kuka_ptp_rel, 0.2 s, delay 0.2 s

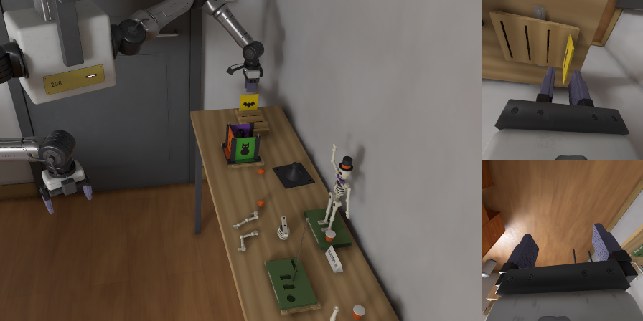R joints 82 37 -77 90 83 -98 52, 578 -203 268, 0 0 -100, 0 100 0, 94. L joints 51 116 -93 95 107 -51 40, 152 730 154, 0 0 -100, -92 39 -1, 26. Torso joints 380. Base. Camera 1575 -401 1166, -62 49 -62, 57 82 7

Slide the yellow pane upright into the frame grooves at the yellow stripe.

R: PTP_REL {A1 -0.04, A2 -0.01, A3 0.00, A4 0.08, A5 0.01, A6 0.02, A7 0.09}
L: PTP_REL {A1 0.01, A2 -0.17, A3 -0.26, A4 -0.24, A5 0.09, A6 0.21, A7 -0.16}
